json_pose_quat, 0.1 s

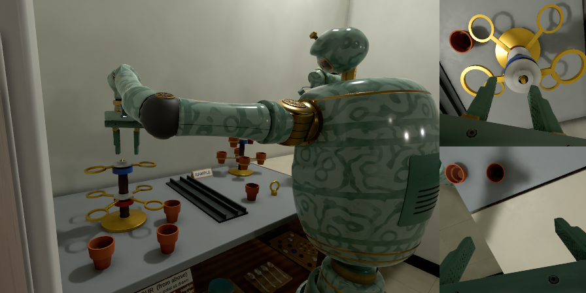R 453 -298 317, 1 0 -100, 100 0 1, 110. L 415 582 238, 2 0 -100, 38 93 0, 44. Base. Camera -361 701 408, 85 -49 -20, -49 -87 4
{"right": {"position": [0.453, -0.298, 0.317], "rotation": [0.004, 0.706, 0.708, 0.003], "gripper": 0.110}, "left": {"position": [0.415, 0.582, 0.238], "rotation": [0.008, 0.191, 0.982, 0.001], "gripper": 0.044}, "base": [0.000, 0.000, 0.000]}

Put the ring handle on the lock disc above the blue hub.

{"left": {"position": [0.412, 0.532, 0.236], "rotation": [0.008, 0.240, 0.971, 0.000]}}
